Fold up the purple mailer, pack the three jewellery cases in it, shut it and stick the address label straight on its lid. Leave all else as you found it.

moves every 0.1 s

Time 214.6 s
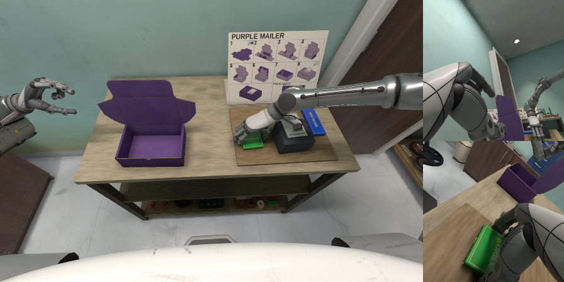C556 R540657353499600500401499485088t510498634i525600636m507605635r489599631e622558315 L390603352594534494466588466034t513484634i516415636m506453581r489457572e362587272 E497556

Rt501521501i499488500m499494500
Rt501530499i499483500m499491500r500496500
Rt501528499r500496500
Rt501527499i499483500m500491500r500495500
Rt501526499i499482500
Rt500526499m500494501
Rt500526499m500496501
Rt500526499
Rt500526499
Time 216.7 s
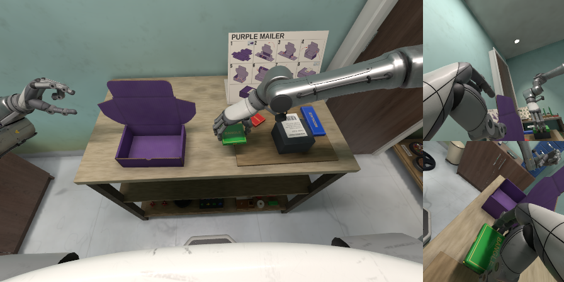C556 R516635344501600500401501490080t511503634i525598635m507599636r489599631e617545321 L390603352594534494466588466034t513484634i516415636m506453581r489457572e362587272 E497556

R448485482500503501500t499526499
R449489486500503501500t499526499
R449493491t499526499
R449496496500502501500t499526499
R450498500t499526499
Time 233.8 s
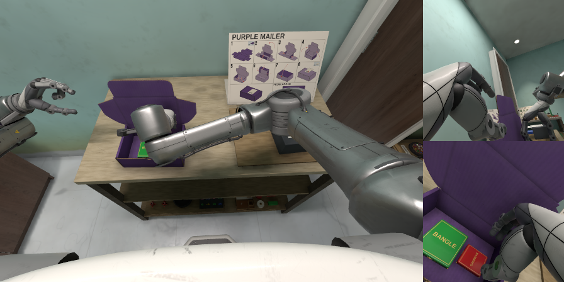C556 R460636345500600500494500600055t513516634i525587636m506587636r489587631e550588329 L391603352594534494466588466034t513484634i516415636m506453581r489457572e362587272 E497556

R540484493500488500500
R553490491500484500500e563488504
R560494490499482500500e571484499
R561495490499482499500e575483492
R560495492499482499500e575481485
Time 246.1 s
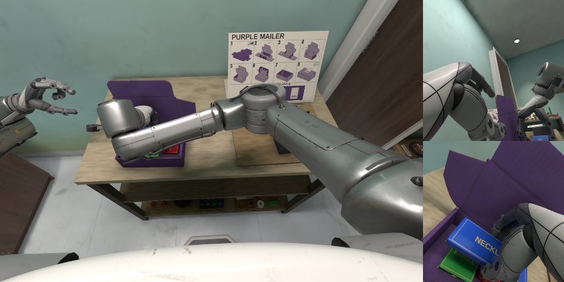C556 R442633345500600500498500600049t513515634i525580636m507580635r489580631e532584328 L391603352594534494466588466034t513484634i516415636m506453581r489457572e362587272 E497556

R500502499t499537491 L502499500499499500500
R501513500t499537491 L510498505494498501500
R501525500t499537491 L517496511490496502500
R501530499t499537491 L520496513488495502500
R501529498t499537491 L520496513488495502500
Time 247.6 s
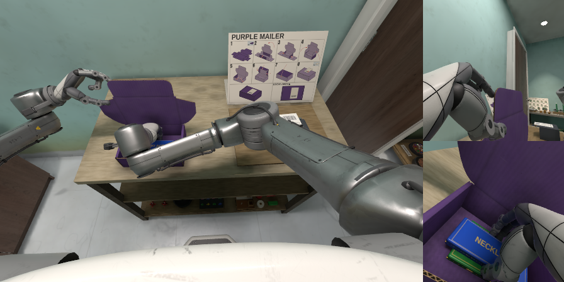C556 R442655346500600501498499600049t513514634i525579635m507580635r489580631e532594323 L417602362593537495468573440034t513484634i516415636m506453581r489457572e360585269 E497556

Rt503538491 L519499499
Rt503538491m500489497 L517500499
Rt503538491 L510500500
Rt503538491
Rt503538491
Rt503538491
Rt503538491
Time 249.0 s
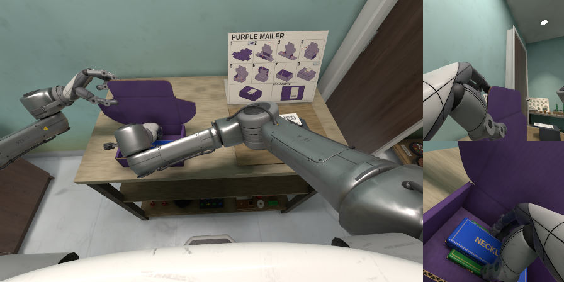C556 R442655346500600500498499600049t513514634i525579635m507579635r489580631e532594323 L422602363593536495468573440034t513484634i516415636m506453581r489457572e360587270 E497556

Rt503538491 L501499499503501499500
Rt503538491 L501501497510504498500
Rt503538491 L501502496515507498500
Rt503538491 L501502496517507498500
Rt503538491 L501501496518506498500
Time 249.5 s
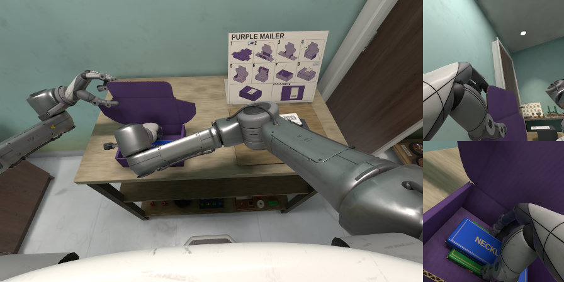C556 R442655346499600500498500600049t513514634i525579635m507579635r489580631e532593323 L422603361594535495466586462034t513484634i516415636m506453581r489457572e364591274 E497556

Rt503538491 L501501495518504499500
Rt503538491 L501501494518502500500
Rt503538491 L501501493518501500500
Rt503538491 L501501492518501500500
Rt503538491 L501502493519500500500
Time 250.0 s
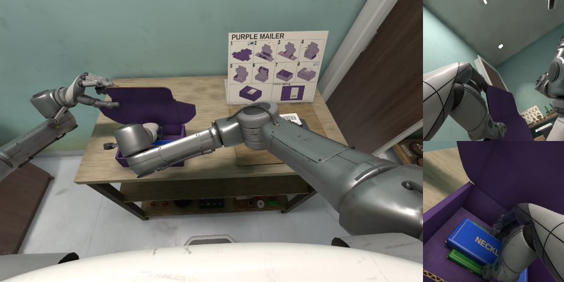C556 R442655346500600500498500600049t513514634i525579635m507579635r489580631e532594323 L422604359594535505465594494034t513484634i515413635m506453581r489457572e367594275 E497556

Rt503538491 L501504494519500500500
Rt503538491 L501504494519500500500
Rt503538491 L501505494520500500500i502503500
Rt503538491 L502506494520500499500t499503500
Rt503538491 L502508494519500499500t499504500i502504500
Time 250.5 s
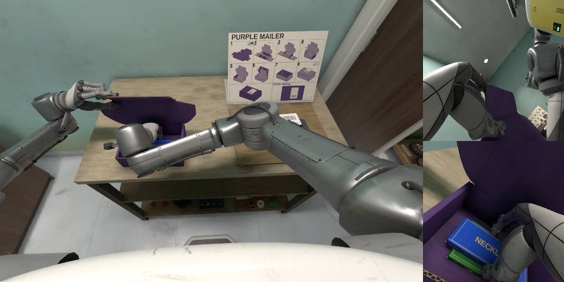C556 R442655346499600500498500600049t513514634i525579635m507579635r489580631e531594323 L422606356593531518465591524032t514480634i515412635m506453581r489457572e369598274 E497556

Rt503538491 L502510494519500499500t499506500
Rt503538491 L502513495519500499500t499507500i503505500
Rt503538491 L502515496518500499500t499508500i503506500
Rt503538491 L502518497516499499500t499509500
Rt503538491 L502522498510497497500t499505501i501504500
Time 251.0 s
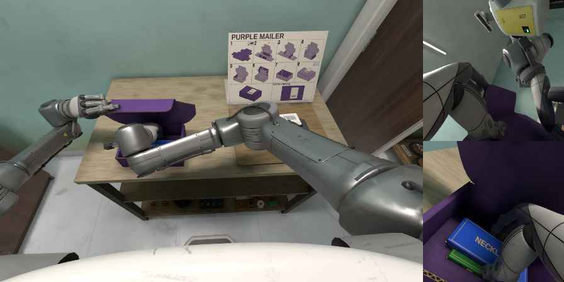C556 R442655346499600500498500600049t513514634i525579635m507579635r489580631e531594323 L423613354594520529467578553033t513482633i516412635m506453581r489457572e372603274 E497556

Rt503538491 L502525499503495496500t500497500i501506500m500500499r500500499
Rt503538491 L502526501496493495500t500491499i500510499m500500496r500500497
Rt503538491 L502522502494493495500t501488498i501511499
Rt503538491 L502512501496496497500t499505500i499502500m500500501r500500501
Rt503538491 Li500501500
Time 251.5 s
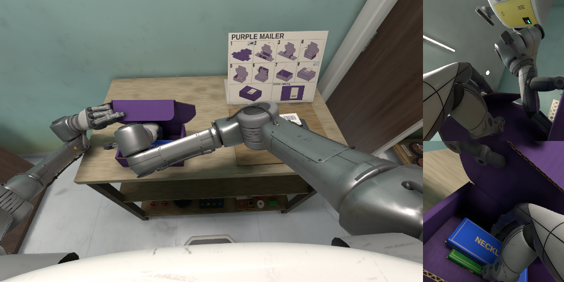C556 R442655346499600500498500600049t513514634i525579635m507579635r489580631e531594323 L423622354592513537469583547028t514477633i516413635m506453578r489457570e377611271 E497556

Rt503538491
Rt503538491 L502494500501502502500m500500503
Rt503538491 L502482499503506505500
Rt503538491 L501474499502507507500i501504500
Rt503538491 L499474500500506506500i501504500
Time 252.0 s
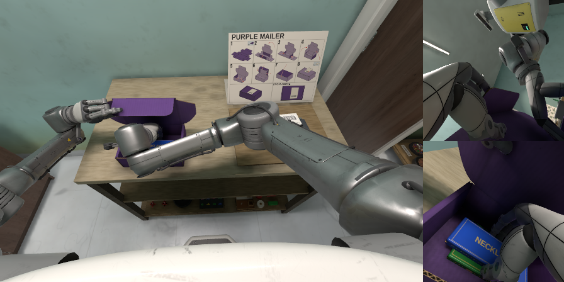C556 R442655346499600500498500600049t513514634i525579635m507579635r489580631e532594323 L422615354593519531467579551035t513484634i516413635m506453581r489457572e374606273 E497556

Rt503538491 L495479500495502503500i501504500m501499501
Rt503538491 L491485500490497499500m500500499
Rt503538491 L488489499487494497500
Rt503538491 L486491499486492496500i500501500
Rt503538491 L483493499486493496500i499499500
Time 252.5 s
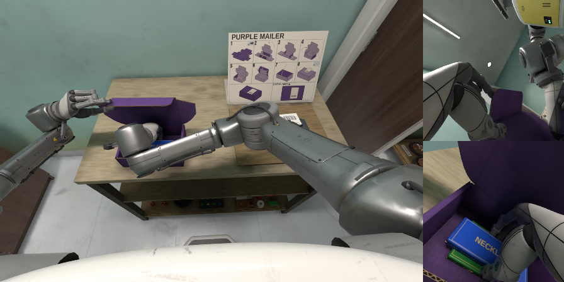C556 R442655346499600500498500600049t513514634i525579635m507579635r489580631e532594323 L416608354592523533466589531033t513484634i517417635m506453581r489457572e368602267 E497556

Rt503538491 L476496498487496497500i499498500
Rt503538491 L469498497488499499500
Rt503538491 L463501495489501500500
Rt503538491 L461502494490502500500
Rt503538491 L460503495490502500500
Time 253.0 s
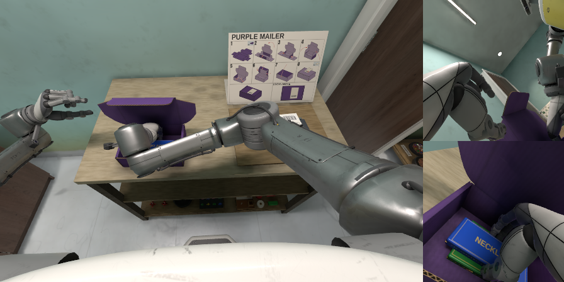C556 R442655346499600500498500600049t513514634i525579635m507579635r489580631e532594323 L397608351592528528468594510034t513484634i516415635m506453581r489457572e364597264 E497556

Rt503538491 L468502496492502501500
Rt503538491 L486501497
Rt503538491 L498499499
Rt503538491 L501499500500500500500
Rt503538491
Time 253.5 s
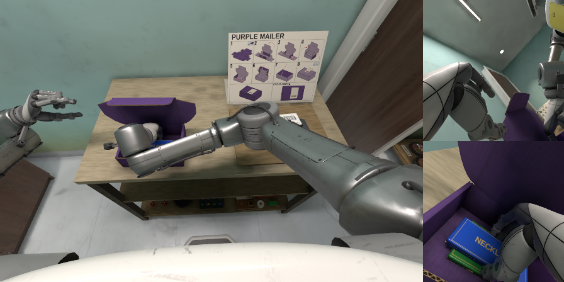C556 R442655346499600500498500600049t513514634i525579635m507579635r489580631e532594323 L390609350592530525468594506034t513484634i516415635m506453581r489457572e364595267 E497556

Rt503538491 L501504503498500505500
Rt503538491 L500511512495501514500
Rt503538491 L499517519492501521500
Rt503538491 L499519521491501524500
Rt503538491 L499519520491501525500
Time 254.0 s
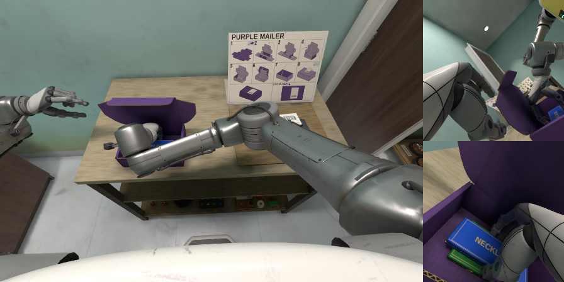C556 R442655346499600500498500600049t513514634i525579635m507579635r489580631e532594323 L389618358578560518440580495034t513484634i516415635m506453581r489457572e364589275 E497556

Rt503538491 L499519520492500525500
Rt503538491 L501518518493500523500
Rt503538491 L505516515494500519500
Rt503538491 L512514509495500514500
Rt503538491 L520510502497500508500
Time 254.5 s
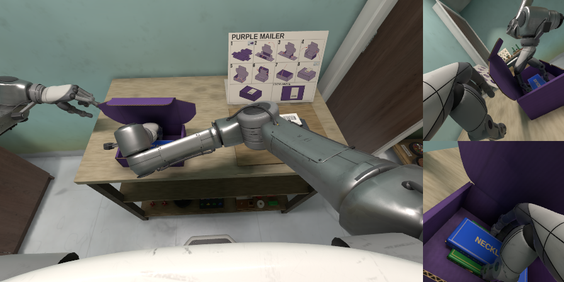C556 R442655346499600500498500600049t513514634i525579635m507579635r489580631e532593323 L391629366553584508417554488034t513484634i516415635m506453581r489457572e366581284 E497556

Rt503538491 L520507492
Rt503538491 L512504483501498500500
Rt503538491 L506502476501496498500
Rt503538491 L505502472501494496500
Rt503538491 L507503472501492495500e484500461
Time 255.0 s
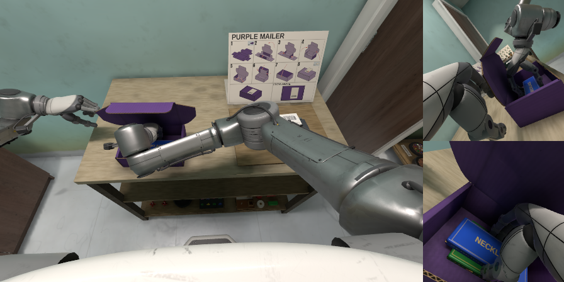C556 R442655346500600500498500600049t513514634i524579635m507579635r489580631e532594323 L397632356554583512419555482034t513484634i515415635m506453581r489457572e359581270 E497556

Rt503538491 L511503474502488495500i501499500
Rt503538491 L515502476502485495500
Rt503538491 L517500479502484495500
Rt503538491 L519499483502483496500
Rt503538491 L520499486501483498500i501497500
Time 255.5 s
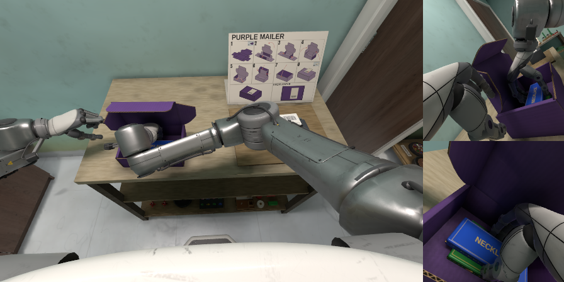C556 R442655346500600500498500600049t513514634i524579635m507579635r489580631e532594323 L405633346553579530431561461034t513484634i516416635m506453581r489457572e352581246 E497556

Rt503538491 L521499489501483499500
Rt503538491 L521498492501482499500
Rt503538491 L521498495501482499500
Rt503538491 L521498497501482500500i501498501
Rt503538491 L520498499501482500500
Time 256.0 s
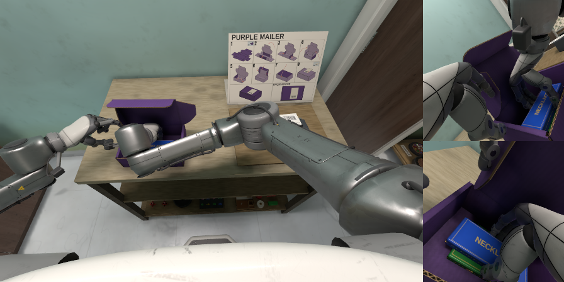C556 R442655346499600500498500600049t513514634i524579635m507579635r489580631e532594323 L415632344540579546448561440034t513484634i517414636m506453581r489457572e353587230 E497556

Rt503538491 L520498501501482500500
Rt503538491 L517498502501486500500
Rt503538491 L509498502500493500500
Rt503538491 Li500498500
Rt503538491
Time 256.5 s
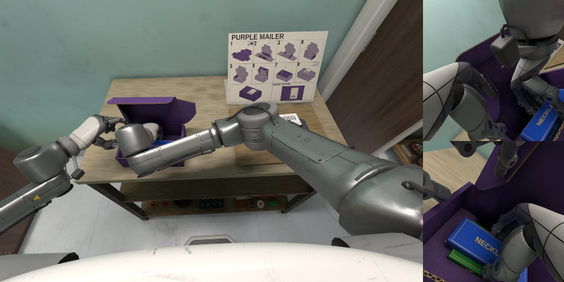C556 R442655346499600500498500600049t513514634i525579635m507579635r489580631e532594323 L420632345532579552459561432035t513484634i517414636m506453581r489457572e357595225 E497556

Rt503538491 L497500499501504500500
Rt503538491 L490501499501511500500
Rt503538491 L483502499500516500500i499499499
Rt503538491 L480502498499518500500
Rt503538491 L479501497500518500500
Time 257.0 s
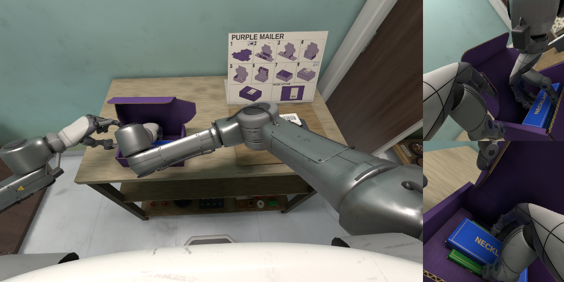C556 R442655346499600500498500600049t513514634i524579635m507579635r489580631e532594323 L413633344544579544444562445035t513484634i516414635m506453581r489457572e353587230 E497556

Rt503538491 L477500495500518500500
Rt503538491 L475501492499518500500
Rt503538491 L473501491499518500500i500501500
Rt503538491 L478501493499515500500
Rt503538491 L489500496499508500500
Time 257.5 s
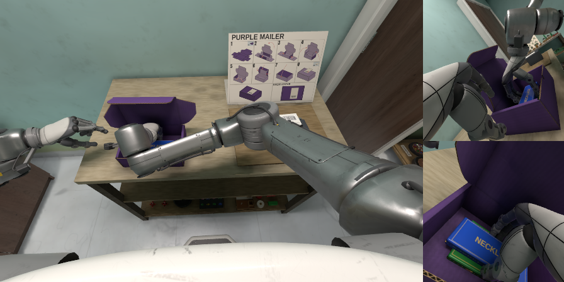C556 R442655346500600500498500600049t513514634i524579635m507579635r489580631e532594323 L401633339555579529430562464035t513485634i516414635m506453581r489457572e350579239 E497556

Rt503538491
Rt503538491
Rt503538491
Rt502522497i499488498m500494499r500498500
R502505498t500502500i500499500m500499500r500499500
R502504498t500499500i500501500m500501500r500501500
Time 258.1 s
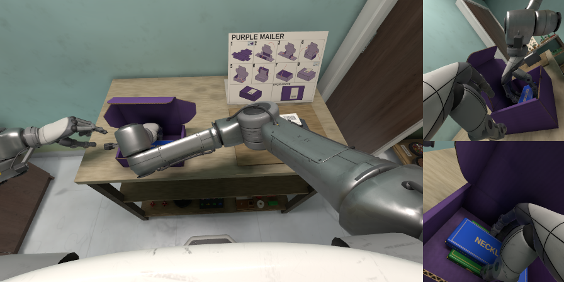C556 R442655346500600501498499600051t512512634i525579635m507580635r489580631e532594323 L400633339555579528430562464035t513484634i516414635m506453581r489457572e350578240 E497556

R501503499
R501501499t500501500i500502500m500502500r500502500
R501499499t500501500r500502500
R501493497t500497499i500506500m500506500r500505500
R502482494t499496499i500511500m500510500r500509500
R502474491t500497500i500509500 L504499496503501504500
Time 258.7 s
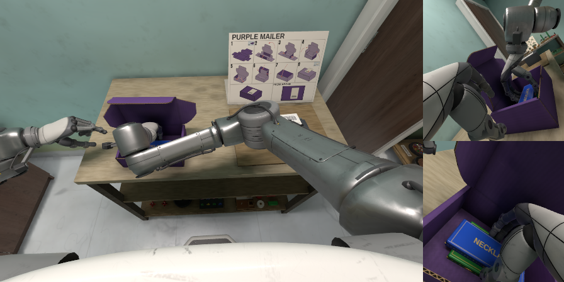C556 R442652344500600500498500600060t512509633i525586635m507586635r489586631e533593323 L401633339555579528430562464035t513484634i516414635m506453581r489457572e350578239 E497556

R502472489501500500500t500501500i500505500m500505500e499489506 L510499489508502512500
R504476486505498500500t500503501r500502500e500489506 L513500484512503518500
R507481482510496500500 L514500482513504519500
R509485479513495501500 L515500482513504520500
R510487477515495501500t500501500 L515500482513504520500
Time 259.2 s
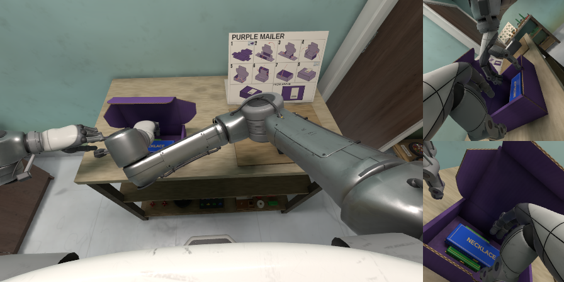C556 R445640337498599514493486599064t512511634i525591635m507591635r489591631e534589326 L406634332531585542412542479035t513484634i516414635m506453581r489457572e348570232 E497556

R512489477515494501500 L514501483512505519500
R515490479515492501500 L514502483512505519500
R522491483512489501500e516490509 L514503482513504520500
R533492489507484500500e536481517 L514502482513504520500
R544493495502479500500e556473520 L512500486510504515500
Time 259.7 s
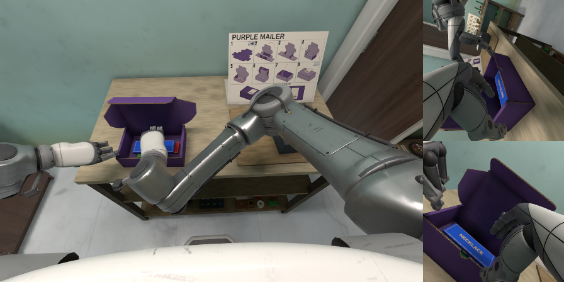C556 R455634328490593536475463589063t512511634i525591635m507591635r489591631e544585330 L412636324502579561401508493035t513484634i516414635m506453581r489457572e347559228 E497556

R549494499500476499500e570466519 L508500493505502507500
R551494500499475499500e576461513
R550493500498475499500e580460504
R549493501498474499500e582456495 L505499501
R548494504499475500500e581456486 L519500506
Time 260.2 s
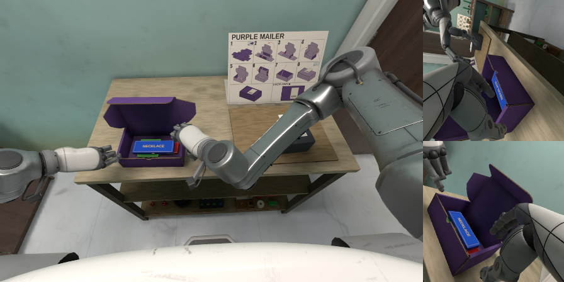C556 R478631328478593528440464572063t512511634i525591635m507591635r489591631e583565335 L413636322499576564400503495035t513484634i516414635m506453581r489457572e346558229 E497556

R544495510499476502500 L529501510
R537497518499477503500 L531500512
R532499524500479503500 L530500511
R526501529501481505500 L528500510
R523503533501481506500 L527500510
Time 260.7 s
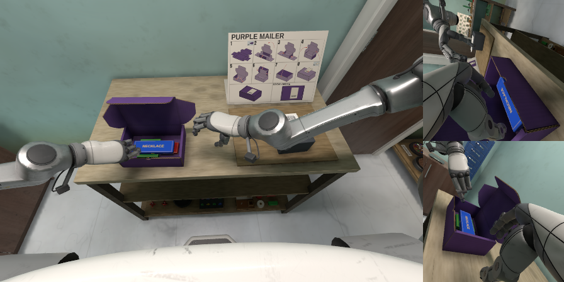C556 R497629338462591516417459537063t512511634i525591635m507591635r489591631e616557320 L429636329498576565400503495035t513484634i516414635m506453581r489457572e347553252 E497556

R524505536501482505500 L524503511
R526505540501482505500e514569463 L520506512499501501500
R525504541501482506500 L515510514
R523504541502482508500 L509515518500500500500
R516502529502487506500 L505519519
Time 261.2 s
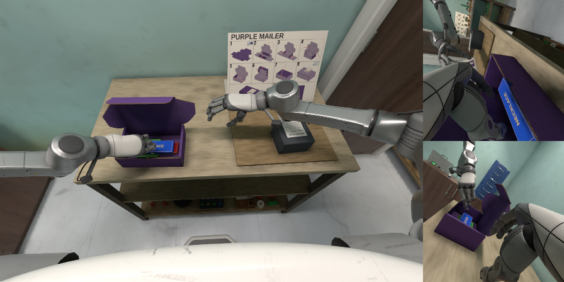C556 R509631359449586503414449505063t512511634i525591635m507591635r489591631e621586306 L438641338498577564400502495035t513484634i516414635m506453581r489457572e351556269 E497556

R506500512 L504519517
R501500501500499500500 L503516511
R500499498500500500500 L502514504
L501513501
L500514500
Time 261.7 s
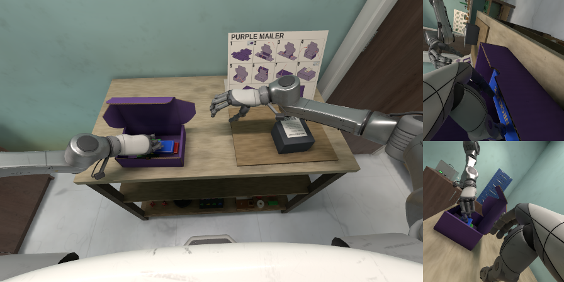C556 R510631362447585501415447501063t512511634i525591635m507591635r489591631e619587307 L440651344498577564400502495035t513484634i516414635m506453581r489457572e354566272 E497556

L501510499
Li501502500
Lt500493500i502507500m500500498r500500498
Lt500488500i502511500m500500496r500500497
Lt501488500r500500497
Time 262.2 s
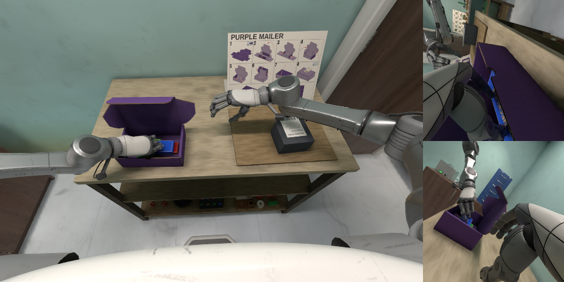C556 R510631363447585501415447501063t512511634i525591635m507591635r489591631e618587308 L440651344498576565400501495035t513486634i515416635m506453579r489456570e354567273 E497556

Lt500488499m500500497r500500497
Lt500490499i502505500m500500497r500500497
R499499501 Lt501493499i502502500m500500497r500500497
Lt501494500i502500500m500500497r500500497
Lt500496500i501499500r500499498
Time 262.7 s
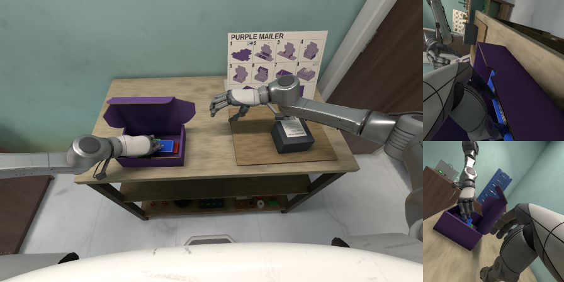C556 R510631363447585501415447501063t512511634i525591635m507591635r489591631e618587308 L440651344498576565400501495032t513484634i515419635m507453574r489456565e354567273 E497556

Lt500497500r500499500
Li501498500m500500502r500499502
Lt500498500m500500503r500500503
Rt499497500i499504501m499491498r500497500
Rt498490501i496512501m498476486r499478493 Lm500500502r500501502
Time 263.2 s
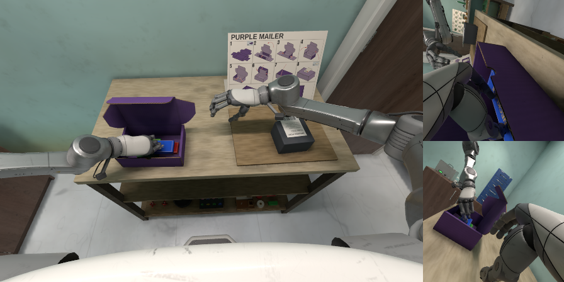C556 R510631363447585501415447501063t512511634i524592635m507589635r489590631e618587308 L439651344498576565400501495032t513484634i515418634m507453575r489456567e354567273 E497556

Rt497483500i494515501m499459463r499459474
Rt497482499i493513499m501467454r500457449
Ri495510498m502482462r504475449
Rm501496481r502493469
Rm500499492r500499491
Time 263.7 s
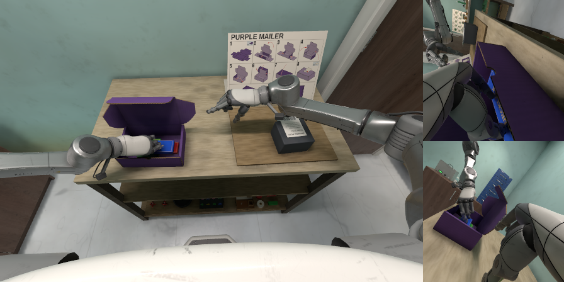C556 R510631363447585501415447501072t509490633i516609635m507547583r490543575e618587308 L439651344498576565400501495032t513484634i515418634m507453576r489456568e354567273 E497556

Rr500501497
R499500501t501504501i500498501 Lm500500501
R496500506t501508501i500494501 Li501498501r500500501
R493499510t502511501i500491501 Lt500499500
R492499512t502511500i500490500 Lm500500501
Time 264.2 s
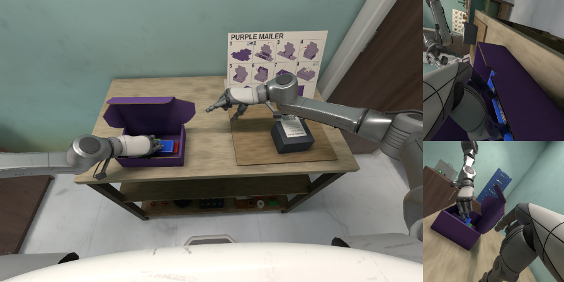C556 R508631365447585501415447501062t510498634i516604636m506547580r490544572e616588310 L439651344498576565400501495032t513484634i515418635m507453577r489456569e354567273 E497556

R493500512t502509500i500490500 Li501497501
R493500511t502509500i500490500 Lr500500501
R494499510t502510500i500490500 Lm500499501
R496499506t500501500i500501500
Rt500510499i500491499m500500499r500500498
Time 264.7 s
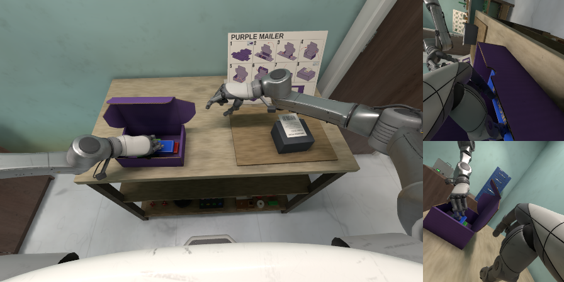C556 R505631371447585500415447501041t512511634i516590636m506547580r490544572e611588314 L440651344498576565400501495032t513484633i515418635m507453578r489456570e354567273 E497556

R500500500500500500500t500499500i500499500m501500500r500499500 Lm500500501
Rt500503500
Rt500501500i500499500m500500501r500500501
Rt500512499i501485498m500500499r500501499
Rt500498500i500501500m499500500r500500499
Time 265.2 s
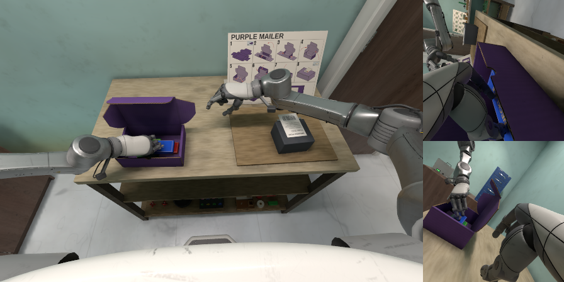C556 R505631371447585500415447501033t513516634i516584635m507547580r490543571e611588314 L440651344498576565400501495032t513484633i515418635m507453579r489456570e354567273 E497556

R497499499t500498500i500502500r499500500
R487500498t500498500i500505500m500500501r500500501
R477500497t500501500i500501500
R473500497t500501500
R475499495i500501500
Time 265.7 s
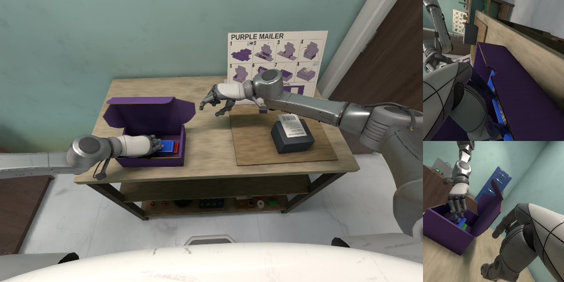C556 R497631370447585500415447501034t513516634i516586635m507547580r489544572e607588316 L440651344498576565400502495032t513484633i515418635m507453579r489456570e354567273 E497556

R480500490
R486500485500501501500
R492501478500503502500
R496503472501506503500
R494504471501510505500
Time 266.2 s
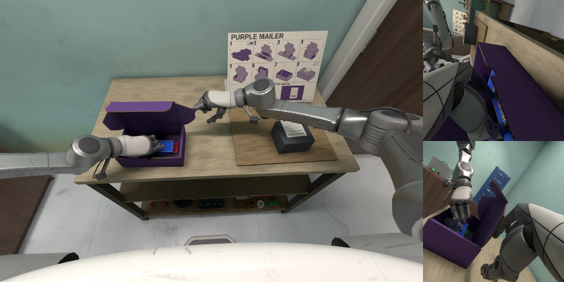C556 R490631360445584503417445505034t513516634i516586635m507547580r489544572e609591313 L440651344498576565400502495032t513484633i515418635m507453579r489456570e354567273 E497556

R490504473501513505500
R486503476501515505500
R483502478501517505500
R481500481501518503500i500502501
R479499486500518501500
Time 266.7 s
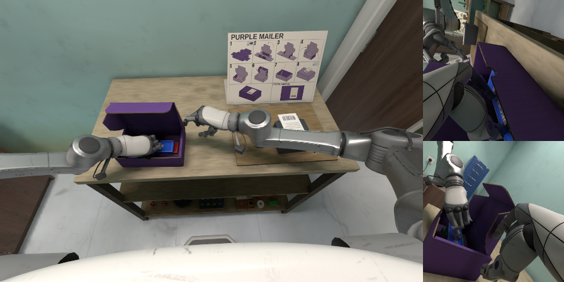C556 R482633349442579522426438528033t513516634i516584635m507547580r490544572e611598307 L440651344498576565400502495032t513484633i515418635m507453579r489456570e354567273 E497556

R479498490500518500500i501503501
R479498492501519500500e475498519
R479499495501519500500e469507515
R479499497500518499500
R479498500500519499500i500503500
